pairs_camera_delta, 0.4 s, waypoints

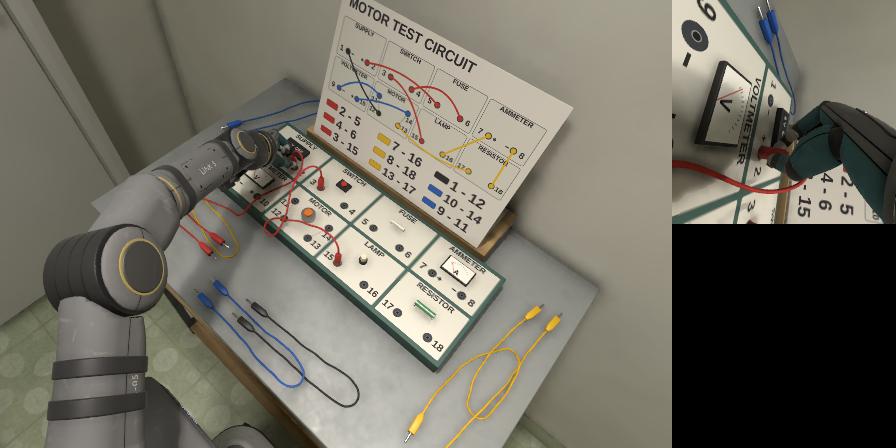R -90 -130 895, 54 37 76, -14 -85 51, 0, tips 13 31 104, 13 48 105, 5 38 52. Base. Camera 744, 4 -54 -84

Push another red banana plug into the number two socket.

position x=+0 y=+3 z=+2 rotation rx=-0.4 ry=+0.0 rz=+0.1 thumb thumb_x=+1 thumb_y=+4 thumb_z=-2 index index_x=+1 index_y=-4 index_z=-2 middle middle_x=+0 middle_y=+0 middle_z=+0 | base forward=+0 left=+0 turn_left=+0.0
